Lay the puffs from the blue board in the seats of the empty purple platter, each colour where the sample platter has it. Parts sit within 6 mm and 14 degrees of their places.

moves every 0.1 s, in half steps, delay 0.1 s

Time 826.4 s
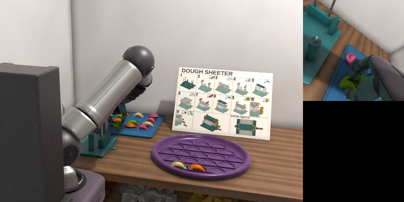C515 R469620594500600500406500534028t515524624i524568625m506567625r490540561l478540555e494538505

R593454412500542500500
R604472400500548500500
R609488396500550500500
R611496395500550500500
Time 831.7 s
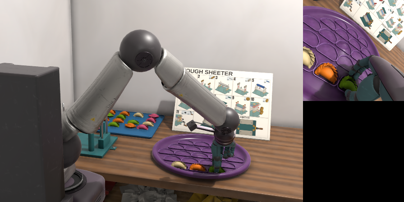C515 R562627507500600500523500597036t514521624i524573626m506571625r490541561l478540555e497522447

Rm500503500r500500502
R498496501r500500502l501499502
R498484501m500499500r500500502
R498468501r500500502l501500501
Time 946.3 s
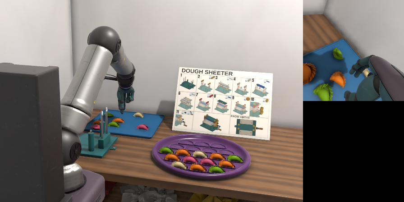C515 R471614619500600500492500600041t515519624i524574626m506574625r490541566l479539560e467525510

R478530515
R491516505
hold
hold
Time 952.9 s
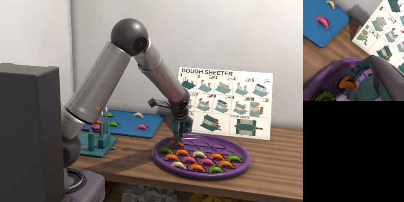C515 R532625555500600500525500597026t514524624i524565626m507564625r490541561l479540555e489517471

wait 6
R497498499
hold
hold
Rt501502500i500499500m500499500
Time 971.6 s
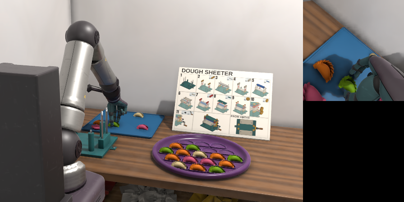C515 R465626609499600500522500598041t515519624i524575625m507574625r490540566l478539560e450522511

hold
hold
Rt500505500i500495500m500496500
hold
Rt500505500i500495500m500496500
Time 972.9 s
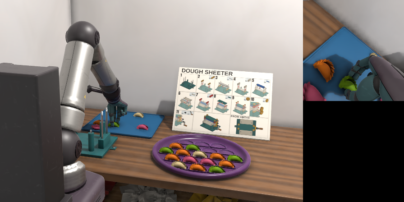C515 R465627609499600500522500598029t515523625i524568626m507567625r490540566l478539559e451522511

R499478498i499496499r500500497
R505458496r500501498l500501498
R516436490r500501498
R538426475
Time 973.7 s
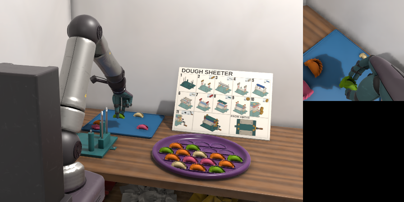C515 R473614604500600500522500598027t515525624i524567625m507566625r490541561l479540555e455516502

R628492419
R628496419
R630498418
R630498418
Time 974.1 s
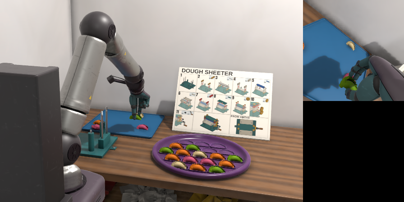C515 R492612592499600500522500598027t515525624i524567625m507566625r490541561l479540555e466514492

R630498418
R628498421
R628498419
R628498421
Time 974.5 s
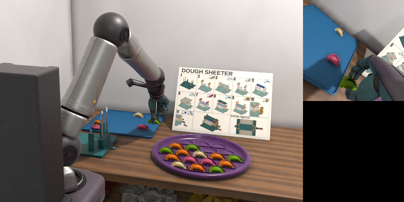C515 R513612579499600500522500598027t515525624i524567625m507566625r490541561l479540555e477514484

R628500419
R628500419499498498500
R628498419t502504500m499498499
R628502419
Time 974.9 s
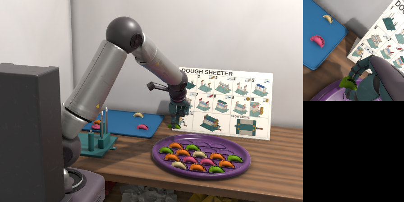C515 R533612567499600500522500598027t515525624i524567625m507566625r490541561l479540555e486517476

R628506419
R619516424
R607528431
R582540446
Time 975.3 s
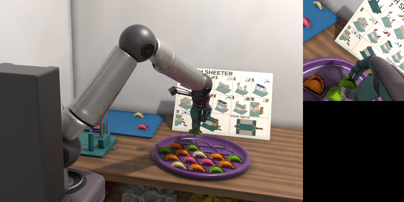C515 R552613555500600500521500598026t516525625i524567625m506565625r490541561l479540555e495521470

R555546463t499504499m501500500
R528540479
hold
hold
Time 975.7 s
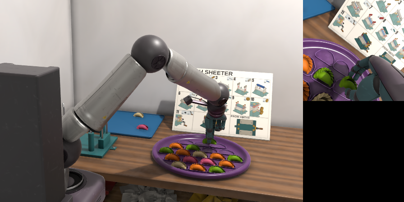C515 R563619548500600500521500598026t515525625i524567625m506566625r490541561l479540555e503527468

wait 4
R497498499
R496498500
hold
hold
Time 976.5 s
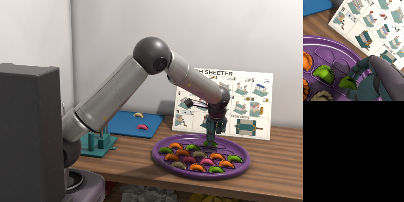C515 R564621548500600500521500598026t515525625i524567625m507566625r490541561l479540555e503528468

hold
hold
R497512499502502499500
R496526500502504499500
R496534500
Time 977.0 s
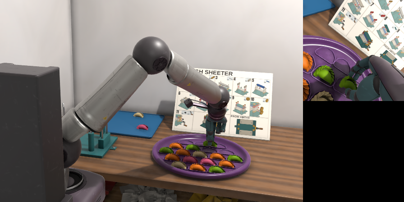C515 R564621548500600500521500598026t515525625i524567625m507566625r490541561l479540555e503528468

R496530500
R497518499500502500500
hold
hold
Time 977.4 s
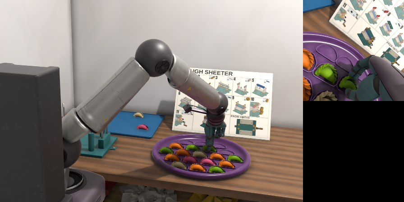C515 R563626548500600500523500597026t515525625i524567625m507566625r490541561l479540555e505529468

Rt502504499
hold
hold
Rt500502500i500499500
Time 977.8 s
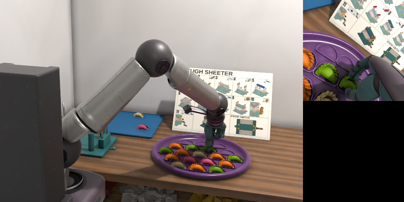C515 R563626548500600500523500597026t516525624i524567625m507566625r490541561l479540555e505530468

Rt499500500i500499500
Rt499498500i500502500m500502500
Rt500496500i500504500m500505500
Rt500494500i500507500m500508500r500500501l500500501
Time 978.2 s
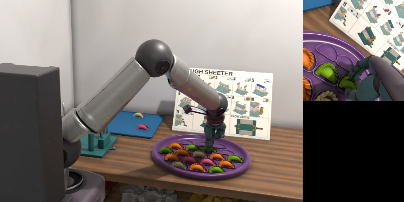C515 R563627548500600500523500597028t515524625i524567625m507566625r490541561l479540555e505530468

Rt500496500r500500502l500500502
Rl501499503
Rr500500502l501499503
R499490498r500500502l500500502
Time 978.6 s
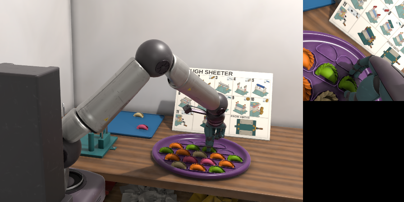C515 R563626548500600500523500597040t515519625i524574625m507574625r490541563l479539558e505530468

R499476498r500500502l500500501
R492456503
R482436509r500499501
R455428523500502500500
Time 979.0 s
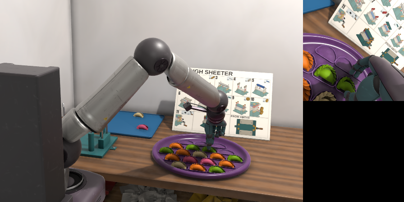C515 R563623548500600500523500597040t515519625i524574625m507574625r490541565l479539559e504529468

R423432539500506500500
R393446557500508500500
R376464567500510500500
R366480571500510500500
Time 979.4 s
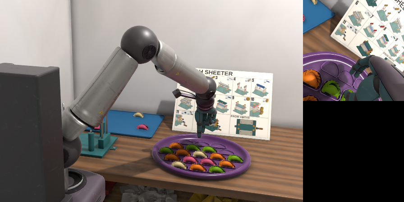C515 R552613555500600500526500596040t515519625i524574625m507574625r490540566l479539559e495521470

R364492571500510500500
R362496572500510500500
R363498574500510500500
R363498574500510500500
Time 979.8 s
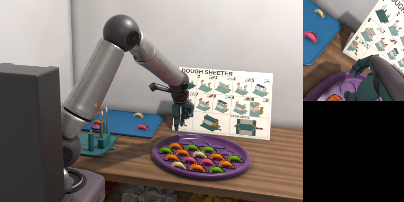C515 R531612566500600500532500595040t515519625i524574625m507574625r490540566l479539559e483515476

R363498574500512500500
R362498572500512500500
R363496574502510499500
R362498572500510500500
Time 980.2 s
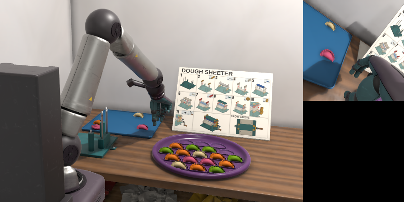C515 R510612578500600500537500593040t515519625i524574625m507574625r490540566l479539559e470512485

R363496574500510500500
R363496574500510500500
R361498575500510500500
R361498575502510499500
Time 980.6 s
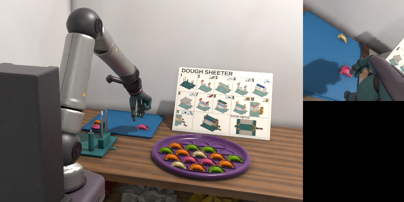C515 R489612590500600500542500591040t515519625i524574625m507574625r490540566l479539559e455512493

R361498575502510499500
R363500574502510499500
R363502574500510500500
R370510569500510500500
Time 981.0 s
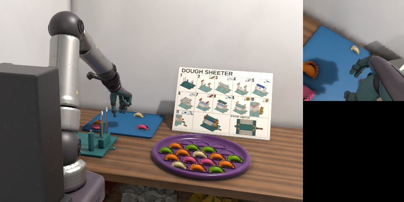C515 R468612602500600500547500588040t515519625i524574625m507574625r490540566l479539559e441514501

R382520563500510500500
R407532547
R437538532
R466534517
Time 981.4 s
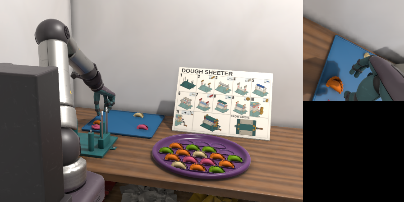C515 R450615612500600500551500586040t515519625i524574625m507574625r490540566l479539559e428521508

R484522508
hold
hold
R501500497
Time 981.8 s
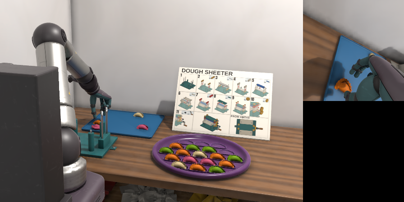C515 R447619613500600500551500586040t515519625i524574625m507574625r490540566l479539559e425524511

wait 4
R505498496
hold
hold
hold
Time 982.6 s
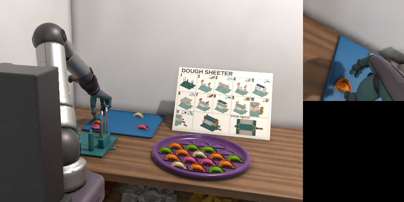C515 R447619613500600500551500586040t515519625i524574625m507574625r490540566l479539559e425524511

hold
R502522499
R500542500
R500550500
R500540500
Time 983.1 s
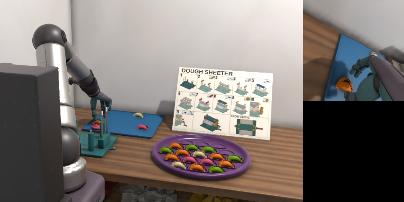C515 R447623613500600500551500586040t515519625i524574625m507574625r490540566l479539559e425525512

R501522497
hold
hold
hold
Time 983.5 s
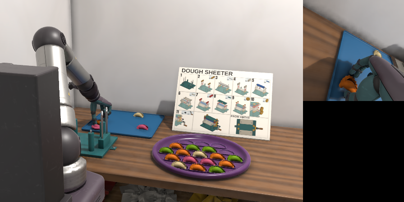C515 R447627613500600500551500586040t515519625i524574625m507574625r490540566l479539559e424527514

Rt500506500i500495500m500495500
hold
Rt500505500i500495500
Rt500505500i500495500m500495500
Rt500500499i500499500
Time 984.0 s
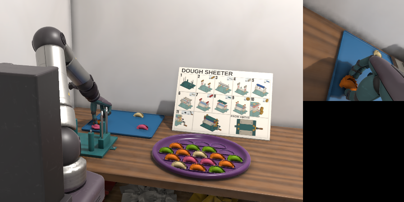C515 R447627613500600500551500586032t515524625i524570626m507570625r490540566l479539559e424527514

Rm500498500
Rt501506498i499497499r500500499
Rt501508499r500500498l500500498
R502496499r500500497
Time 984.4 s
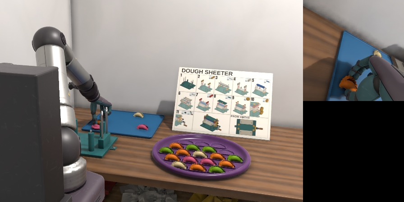C515 R447627613500600500551500586030t515523624i524569625m507568625r490540566l479539559e424527514

R502484499501502502500t500505500r500500497l501500497
R503468497l501501498
R510446492m499498499r500501498
R524430485500498500500l500501499
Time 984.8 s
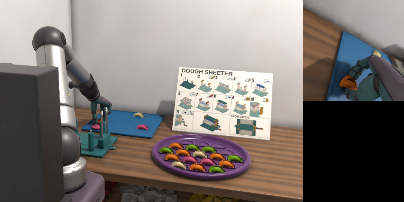C515 R447625613500600500552500585028t515525624i523569625m507568625r490540562l479539556e424526514

R555428469500496500500
R586436456500494500500
R611454442500492500500
R625472435500490500500
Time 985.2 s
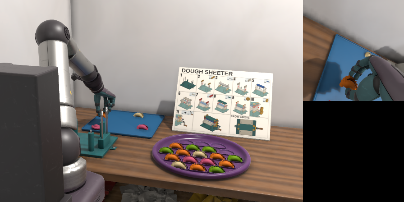C515 R454615610500600500551500586028t515526624i523568625m506567625r490541561l479540555e429520508

R630486431500490500500
R631492428500490500500
R631496428500490500500
R631498428500490500500
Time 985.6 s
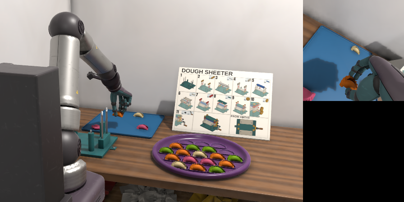C515 R473612600500600500546500589027t515526624i523568625m506567625r490541561l479540555e442515501

R634498429500490500500
R634498429500492500500
R634498429502492499500
R634498429502490499500
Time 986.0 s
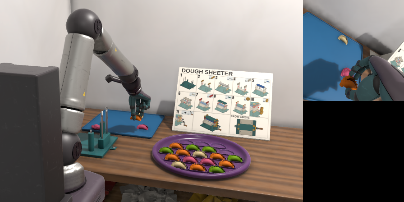C515 R493612589500600500542500591027t515526624i523568625m506567625r490541561l479540555e456512494

R633500427500490500500
R633500427500490500500
R634498429500490500500
R634498429502490499500
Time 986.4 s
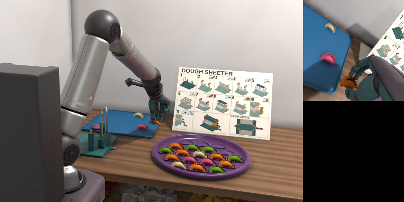C515 R514612579500600500537500593027t515526624i523568625m506567625r490541561l479540555e471513486

R633498427502490499500
R631498428500492500500t499504499i500497500
R631498428500492500500
R632498430500492500500
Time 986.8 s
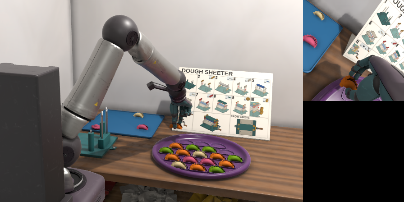C515 R535612568500600500532500595027t515526624i523568625m506567625r490541561l479540555e484516479

R631500428500490500500
R631500428500490500500
R631504428500490500500
R628510431502490499500
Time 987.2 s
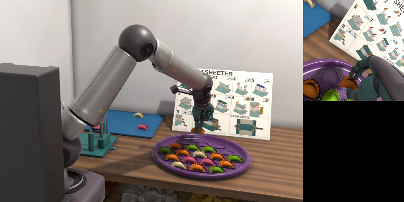C515 R555612557500600500527500596027t514526624i524568626m506567625r490541561l479540555e495522473

R615524436502492499500
R597536445502494499500
R568544460
R542542476
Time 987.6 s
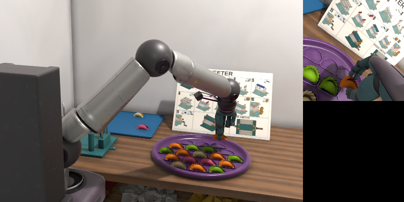C515 R574615547499600500523500597027t513526624i524568626m506567625r490541561l479540555e506531469

R519530487
R506516493t502504499i500497499
hold
hold
